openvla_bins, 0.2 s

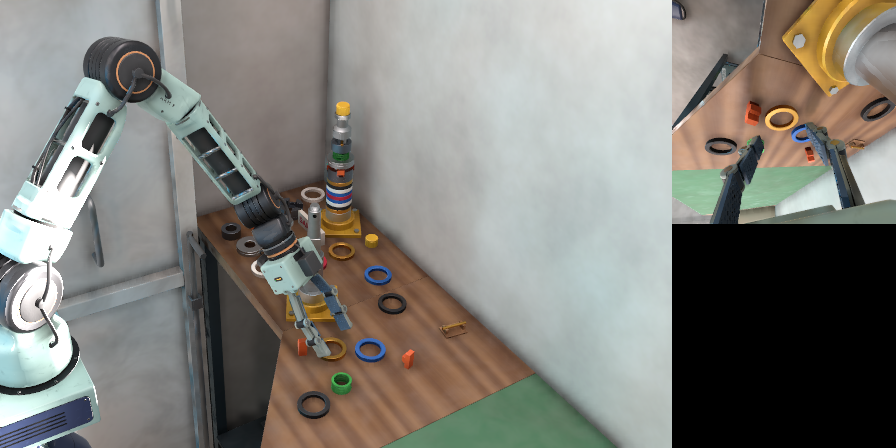R -8 203 1528, 47 85 25, 47 -48 74, 74. Base. Camera 1092, 4 -82 -57

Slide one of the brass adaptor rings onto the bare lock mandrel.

128 136 137 129 128 128 126 128 128 128
